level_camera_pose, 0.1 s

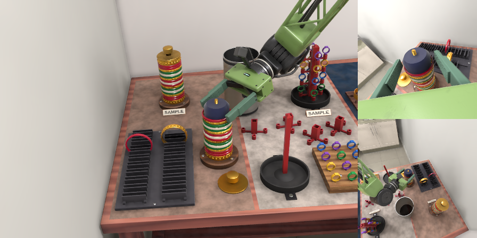R 40 518 778, -76 27 -59, -61 0 79, 80. Base. Camera 1515, -6 57 82, 100 10 0
R510630445424527441439500579080 B500500500

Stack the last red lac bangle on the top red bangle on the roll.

R510625445424528442439500579080
